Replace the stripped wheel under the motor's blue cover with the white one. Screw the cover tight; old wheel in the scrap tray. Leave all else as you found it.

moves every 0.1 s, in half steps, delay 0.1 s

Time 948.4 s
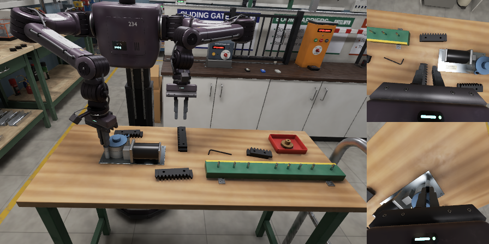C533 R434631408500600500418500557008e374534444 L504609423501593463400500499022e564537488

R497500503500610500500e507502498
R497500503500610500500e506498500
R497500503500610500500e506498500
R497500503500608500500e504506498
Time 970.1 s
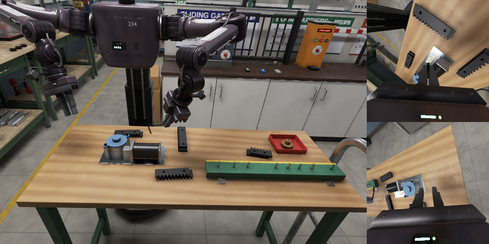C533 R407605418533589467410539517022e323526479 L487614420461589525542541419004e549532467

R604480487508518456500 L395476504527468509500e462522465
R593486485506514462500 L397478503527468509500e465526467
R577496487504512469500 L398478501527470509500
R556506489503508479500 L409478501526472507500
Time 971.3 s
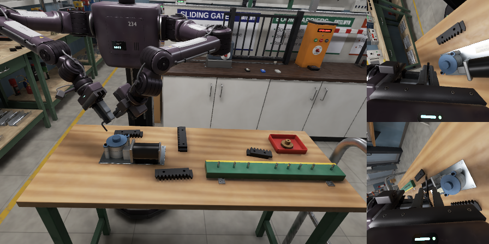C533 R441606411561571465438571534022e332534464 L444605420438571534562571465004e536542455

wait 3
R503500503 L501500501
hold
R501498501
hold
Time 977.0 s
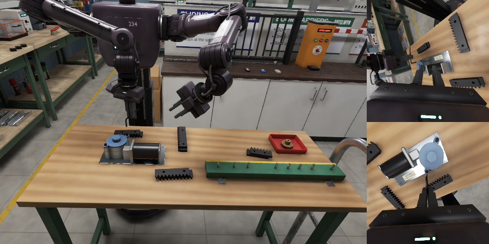C533 R454616434500600500407500537004e386519447 L497599418438571534562571465021e549525469

R496530502500498500500
R496528502500496500500
R497524503
R497518503
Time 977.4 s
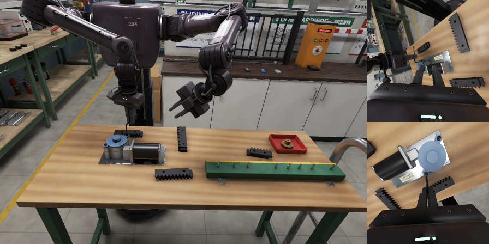C533 R454622434500600500406499535004e387521446 L497599418438571534562571465021e549525469

R499512501
R499508501
hold
R497502503
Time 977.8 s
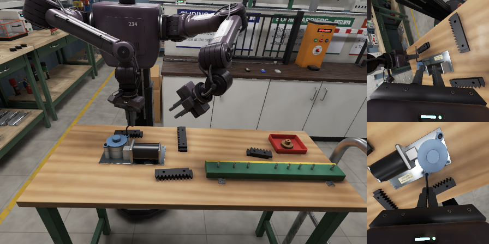C533 R454625434500600500406499535004e388524446 L497599418438571534562571465021e549525469

hold
hold
R500500500500512500500
R504500498500524500500
R507500498500530500500
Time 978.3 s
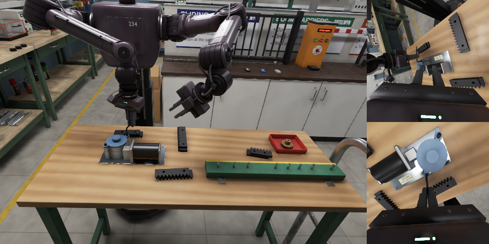C533 R455625434499600500410499543004e388524445 L497599418438571534562571465021e549525469

R508500497500534500500
R508500494500536500500e510510498
R508500494499536499500e507510498
R508500494499536499500e507512498
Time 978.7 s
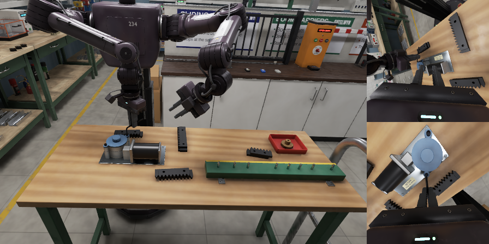C533 R456625432499600500424499565004e390527445 L497599418438571534562571465021e549525469

R507500493499536499500e507512498
R507500493500536500500
R505500491500538500500
R505500491499538499500
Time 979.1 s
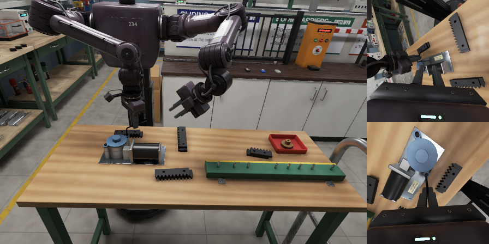C533 R458625430499600501444499583004e391529445 L497599418438571534562571465021e549525469

R505500491499536499500
R504500490499536499500
R504500490499538499500e510500501
R502500489500538500500e511492502
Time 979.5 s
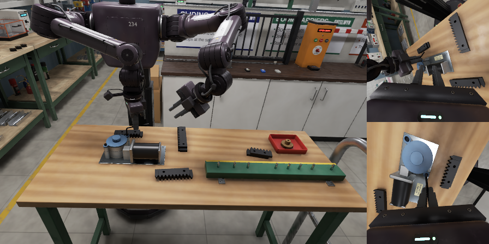C533 R459625428500600501468499595004e392530445 L497599418438571534562571465021e549525469

R502500489500538500500e510500501
R501500487499540499500e508506500
R501500487499538499500
R499500486499538499500e507500501
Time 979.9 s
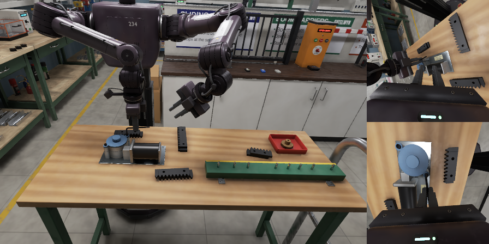C533 R460625426500600501494499600004e393530445 L497599418438571534562571465021e549525469

R499500486497540500500e509494502
R498500485497540500500e507500501
R498500485499540499500
R495500485499536499500
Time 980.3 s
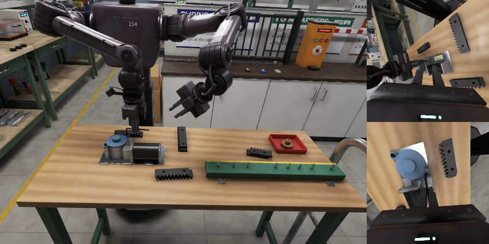C533 R460625424500600501518499598005e393529445 L497599418438571534562571465021e549525469

R495500485497530500500
R495500487497520500500
hold
hold
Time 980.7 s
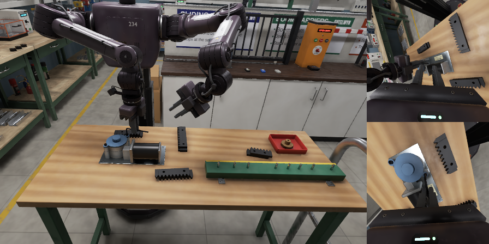C533 R460625423500600501533499594006e393531445 L497599418438571534562571465021e549525468

R497500497497492500500 L496500502
R499500501497478500500
R500500506499472499500
R500500508500474500500
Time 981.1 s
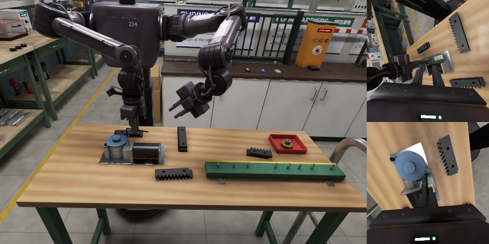C533 R460625423500600501523499597004e393531445 L496600418438571535562571465021e549525468

R499496507500482500500
R499492504499492499500
R497488503
R499488501
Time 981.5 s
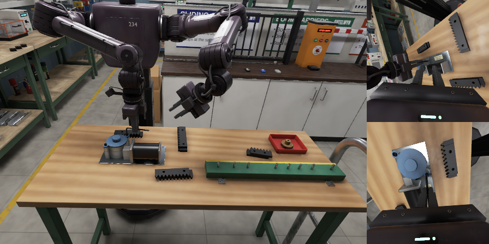C533 R460624424500600500512500599004e393529445 L497600418438571534562571465021e549525469

L497498503
hold
hold
hold
R497492503
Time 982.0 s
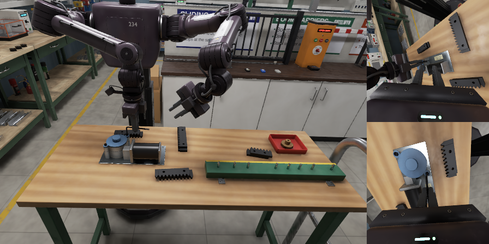C533 R460623424500600500512500599004e393529445 L497600418438571534562571465021e549525469

R496486504
R494478503500496500500
R492474500500490500500
R484472496500480500500
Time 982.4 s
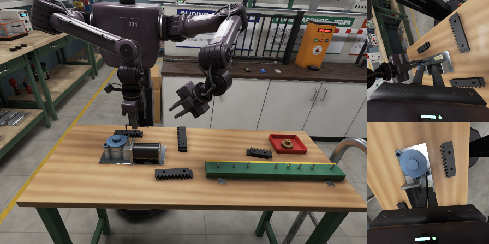C533 R459620424500600500510500600004e392527445 L497599418438571534562571465021e549525469

R477476495500468500500e489472506
R470482491500458500500
R463488490500448500500
R460492490500442500500
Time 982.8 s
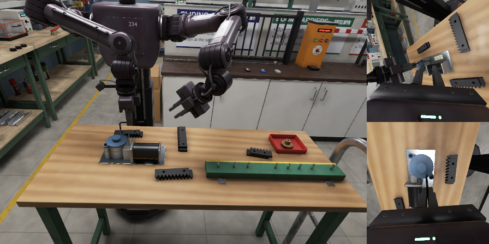C533 R454616422500600500483500599004e389522446 L497599418438571534562571465021e549525469

R459494489500442500500
R460494487500442500500
R461494489500442500500
R466494490500450500500
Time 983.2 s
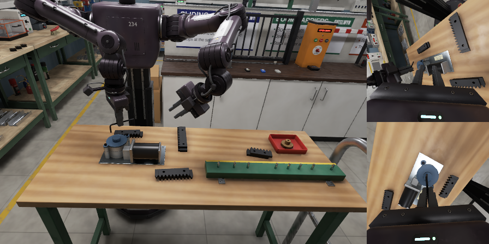C533 R446615419500600501442499581004e383517448 L497600418438571535562571465021e549525469

R470496494500458500500e490482507
R477498495500470500500
R486496498499480499500
R493498502
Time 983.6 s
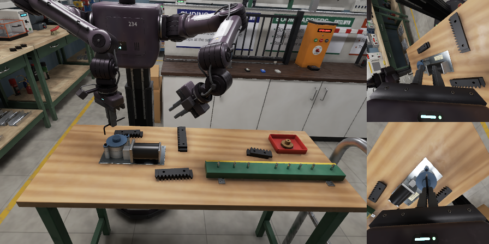C533 R440614417500600501421499562004e380513449 L497599418438571534562571465021e549525469

R496498502500498500500
hold
hold
R499504501500502500500
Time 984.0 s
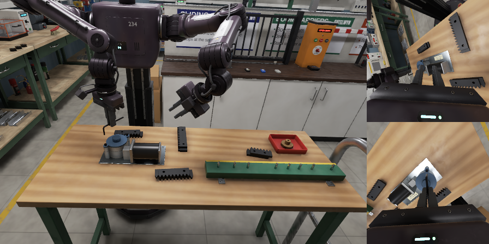C533 R440614416500600500420500559004e379513450 L497600418438571534562571465021e549525469

R499510501499506499500
R499520499499512499500
R500526497499516499500
R500528497497514497500
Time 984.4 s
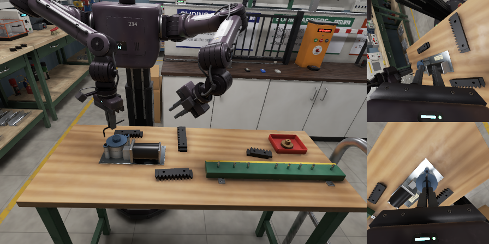C533 R440617416500600500424500564004e379515449 L497599418438571534562571465021e549525469

R500528497497512497500
R499524499499510499500
R499520499
R499512501
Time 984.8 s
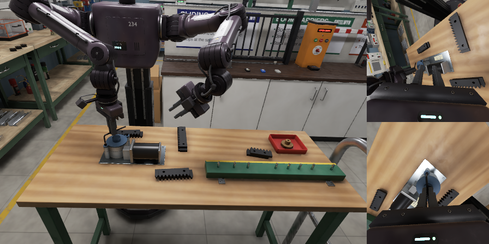C533 R441624415502600499429502571004e380520447 L497600418438571534562571465021e549525469

R497508503
R497504503
R499504501
hold
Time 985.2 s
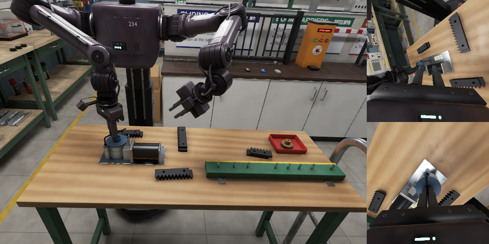C533 R441625415501600499429502571004e380521447 L497599418438571534562571465021e549525469

hold
R500500500499512499500
R503500497499524499500
R504500493500530500500
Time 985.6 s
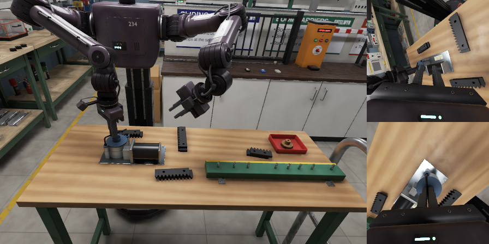C533 R441625415501600498434503575004e380521446 L497600418438571534562571465021e549525469

R505500491500534500500
R505500491500536500500
R504500490499538499500e511510497
R504500490499538499500
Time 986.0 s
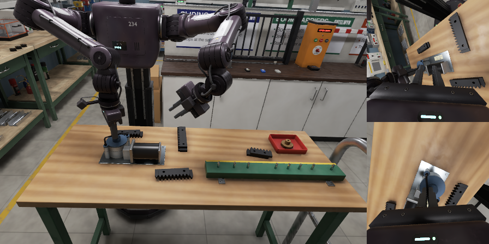C533 R442625413500600498455502589004e381524446 L497599418438571534562571465021e549525469

R502500489499536499500
R501500490499536499500
R501500487499538499500
R500500489500538500500
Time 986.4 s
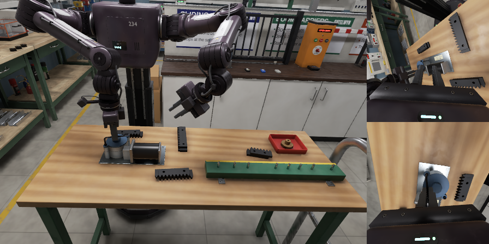C533 R443625410500600498480502598004e382526445 L497599418438571534562571465021e549525469

R500500489500538500500
R498500487499538499500
R498500487499538499500
R497500486499538499500
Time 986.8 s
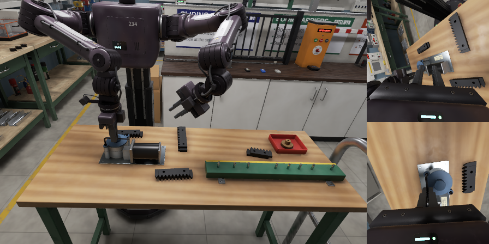C533 R443625408500600498507502600004e383529444 L497599418438571534562571465021e549525469

R495500487497538500500
R495500487497540500500e510510498
R494500486500540500500e508506500
R494500486500540500500
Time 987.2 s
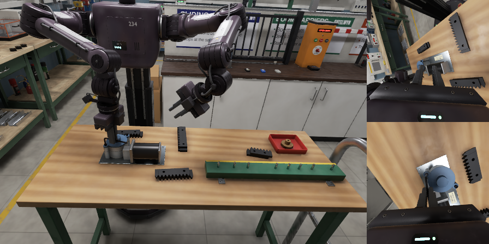C533 R443625405499600498533502594005e384531444 L497599418438571534562571465021e549525469

R491500486497540500500
R490500485497540500500e506502500
R488500483497540500500e507494501
R488500486497536500500
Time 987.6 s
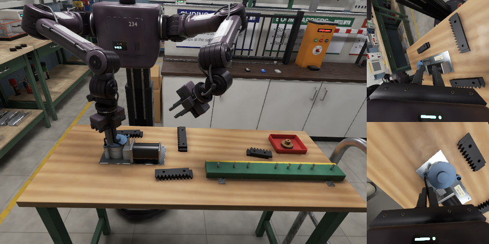C533 R442625404499600499557501582005e384532444 L497599418438571534562571465021e549525469

R488500486497532500500
R488500489499522501500
hold
R491500492
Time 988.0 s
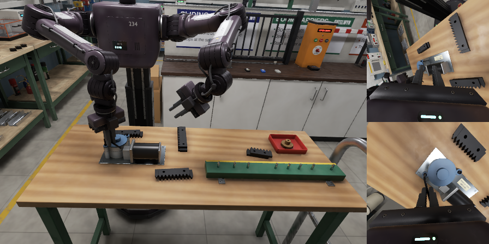C533 R441625403499600500570501572006e385532444 L497599418438571534562571465021e549525468

hold
R493500493497502500500
R494500495497490500500
R497500500497478500500
R500500503496474502500
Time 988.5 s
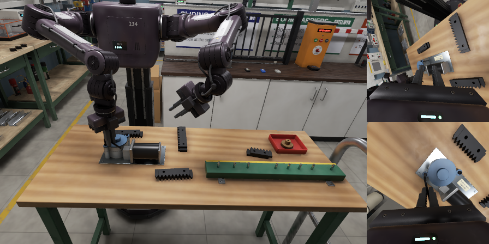C533 R441625403499600500567501575006e384532444 L497599418438571534562571465021e549525468

R500500506499474501500
R500496506500484500500
R499492504499494499500
R497488503
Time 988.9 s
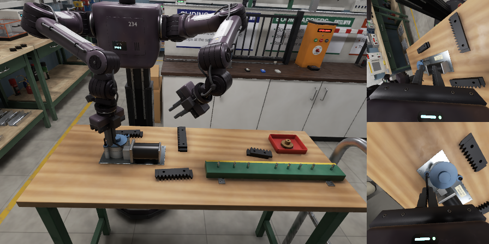C533 R442625403499600499553502585004e385531444 L497600418438571535562571465021e549525468

R497488503
hold
hold
hold
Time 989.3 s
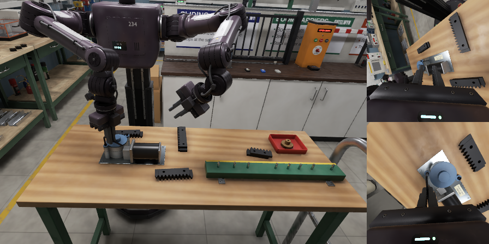C533 R442623403499600498552502585004e384530444 L497599418438571534562571465021e549525469

R497490503
R497482503500498500500 L494498503
R497472503496490499500 L486498503
R497468506491480495500e480474506 L475498504
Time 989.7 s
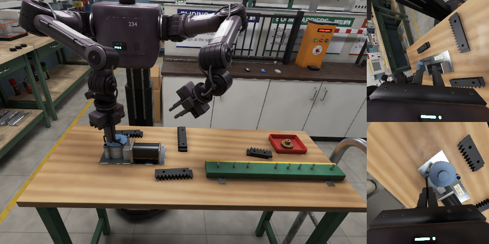C533 R442621403499600498551502586004e383527445 L496599418438571534562571465021e549525469

R496466507487464488500 L456498503
R496470510480448484500 L439498504
R496474513472432480500 L422496502
R498478514468422479500e412486525 L412496501
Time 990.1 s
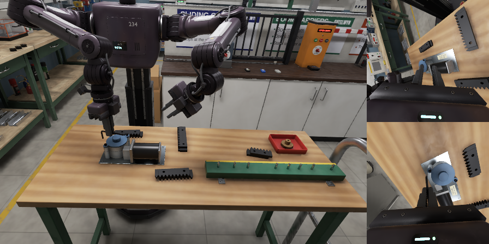C533 R442615404509599488528509596004e373523447 L488599418438571535562571465021e549527468

R499482516464420480500e413492529 L409496501
R499482516457420482500e415500533 L411498502
R498480517451424485500e421504536 L411498502
R498478517446428488500 L414498502
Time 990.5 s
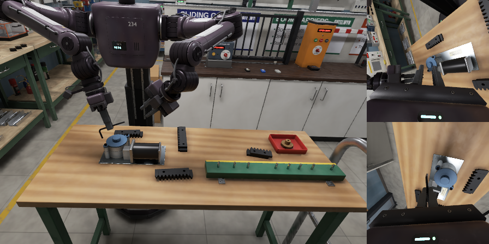C533 R442610407538588473467541585004e349520456 L466599418439571535562570465021e543532461

R499480516450436489500 L424500503
R499484513456446492500 L434506504
R499488510467460494500 L448512509e475510483
R500492508479474497500 L464516510
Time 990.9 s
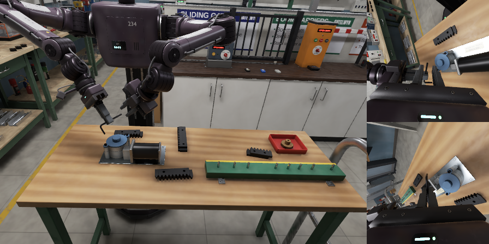C533 R441607410558574465441568544004e337524463 L450600418439571535562570465021e537534457

R502494507490488499500 L478516512
R502498504 L486516512
L489512509
R501500501500500500500 L493508507
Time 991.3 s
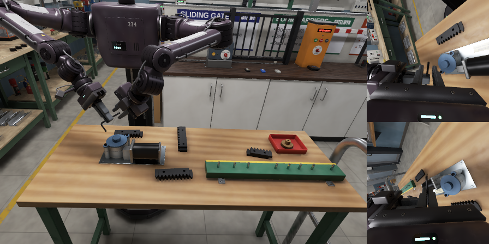C533 R441606411561571465438571535004e336525464 L445604420439571535562570465021e536537456

hold
L500500503
hold
hold
L500498503
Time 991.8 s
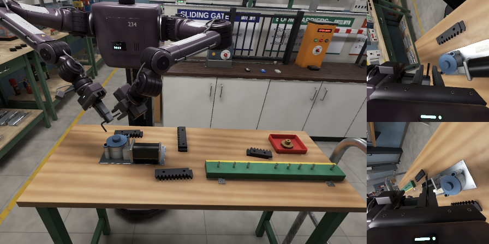C533 R441606411561571465438571535004e336525464 L444605420439571535562571465021e536537456

hold
R502498504
L501498501
hold
hold
hold
L500498503500500500478
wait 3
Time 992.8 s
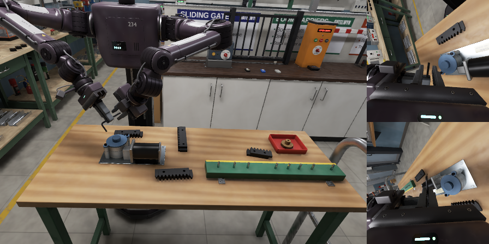C533 R442606411561571465438571535004e336525464 L444605420439571535562571465021e536537456

hold
hold
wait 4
R501500501500500500518
Re507494495
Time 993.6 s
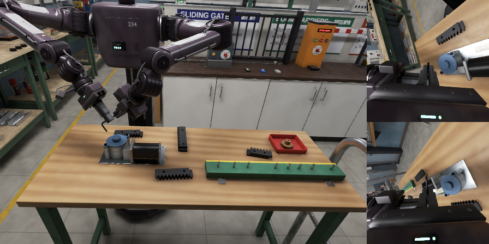C533 R442606411562571465438571535004e336525464 L444605420439571535562570465004e536537455

hold
R500498503
hold
hold
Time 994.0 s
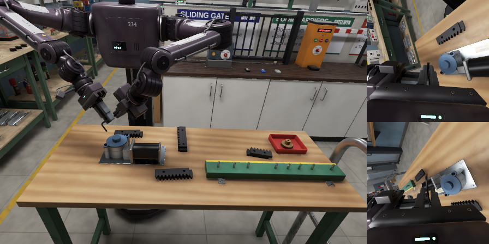C533 R442606411562571465438571535022e336524463 L444604420439571535562571465004e536537455

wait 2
R499498501
R496494504
R490488507
R483484512499500501500
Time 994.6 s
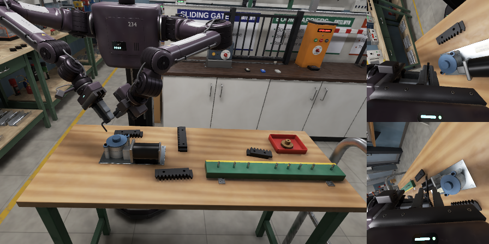C533 R441605411562571465438571535022e335523465 L444605420439571535562571465004e536537455

R471484514497498506540
R454486515499494513540e470504527
R438492517497490521540 L507500504497502500500
R423502516494488530540 L519502504494506497500
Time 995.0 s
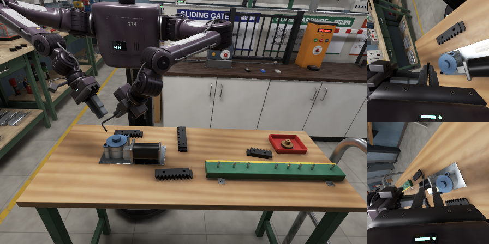C533 R431602414556576466431565531029e329523471 L445605420439571534562570464004e536537456

R414508516494486536540e480490528 L540504504490512496500
R406512516493484540540e481498526 L562508503484518496500
R403514517492484541540e481506523 L585512502477524495500
R402514515493484543538e485506519 L603516503474530493500
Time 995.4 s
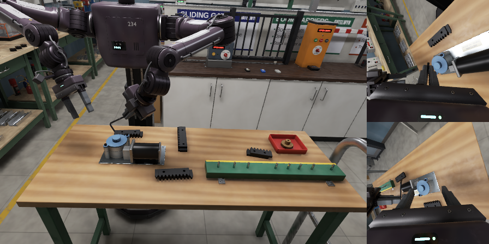C533 R413604417539586467414547520079e325522476 L455606420444576534559565452004e538534458

R399514515492484544500 L612516503471532490500
R400512514492484544500e487506518 L615516503470532491500
R409510513493484540500e486514515 L615516503470534491500
R420510513494486533500e488512516 L613518501470534491500
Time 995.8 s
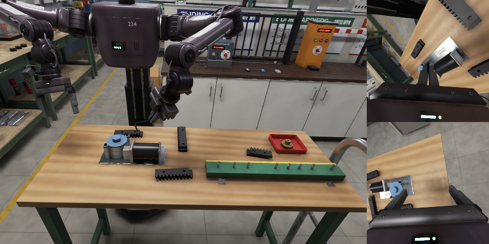C533 R389607420513593465401515505110e320525483 L483611420458587527545545423004e547525467

R437508510495490526500 L612516500471534490500e530494533
R456504506496494519500 L613516501473536488500
R477500504498496511500 L613518501474536487500
L615520500477538487500
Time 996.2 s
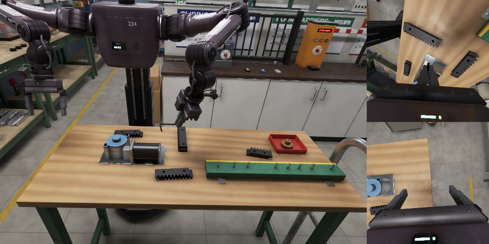C533 R379609421501593462400501499110e318526486 L508615420471594517525525406004e554524475

R499498501500500503500 L613524501478538485500
L610528501481538482500e518512522
L606534500484540482500e519522520
L605540502484540482500e519526520
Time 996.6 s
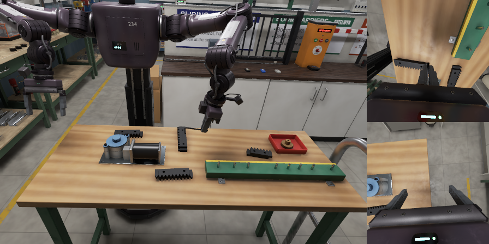C533 R379609421500593463400500499110e319526486 L532621420486599510498509400004e559527482

L598546500485536484500e519532520
R499500504 L586552501487532485500e515538514
L567558502490526488500e513542512
L543562501493518493500e507538504
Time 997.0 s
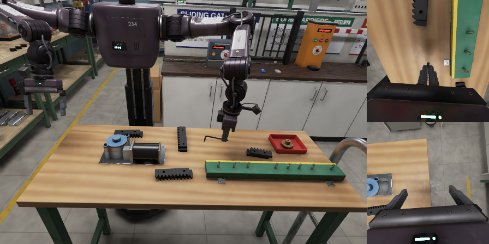C533 R379609421500593463400500499110e319526486 L551633420498600502474501403004e563535486

L523562499496510496500e500534492
L508556500e498530487
L500542503e495522487
L497526503
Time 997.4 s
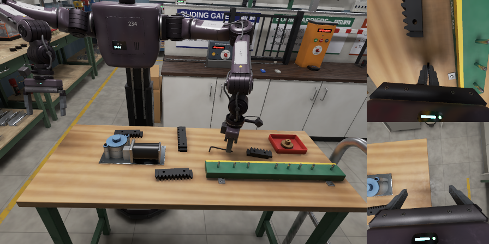C533 R379609421500593463400500499110e319525486 L555646420500600500470500405004e563541485

L497514503
L497506503
L499502501
hold
